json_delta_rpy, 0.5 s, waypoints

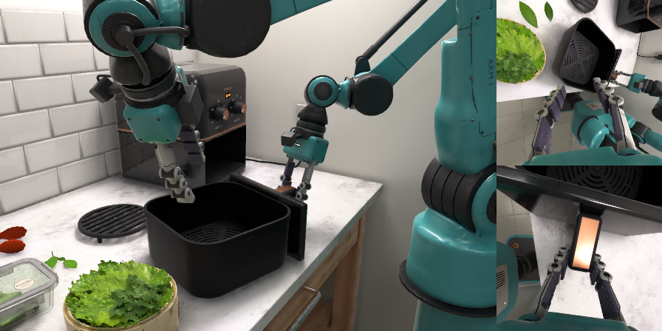R 380 159 57, 6 32 -95, 98 -17 0, 32. L 340 475 229, 23 -51 -83, 42 -72 56, 57. Camera -86 844 429, 61 -72 -32, -76 -65 1

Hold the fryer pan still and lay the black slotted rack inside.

{"right": {"position": {"x": -1.1, "y": -6.6, "z": 20.0}, "rotation": {"roll": -0.1, "pitch": 0.1, "yaw": 0.0}, "grip": 0.53}, "left": {"position": {"x": -6.2, "y": 13.7, "z": 12.3}, "rotation": {"roll": -0.2, "pitch": 0.0, "yaw": 0.0}, "grip": 0.52}}
